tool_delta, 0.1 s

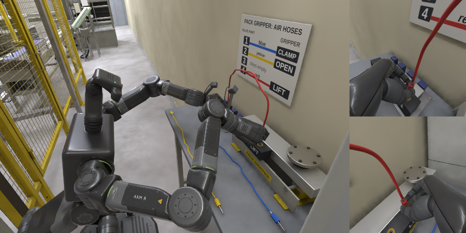R 283 469 590, 58 67 46, 64 -3 -76, 2, tips 16 34 124, 16 59 126, 6 45 63, -10 43 56, -22 42 51. L 225 532 898, 72 69 -8, -17 6 -98, 2, tips 16 -35 125, 15 -59 127, 6 -45 62, -10 -43 56, -22 -42 50. Base. Camera 1498, -4 53 85, 100 7 0

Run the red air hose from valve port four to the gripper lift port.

R501500502499500500498t501515495i502485495m500500500r500500500l500500500 L500500501500500500498t501484495i503517495r500500500l501501501 B500500500
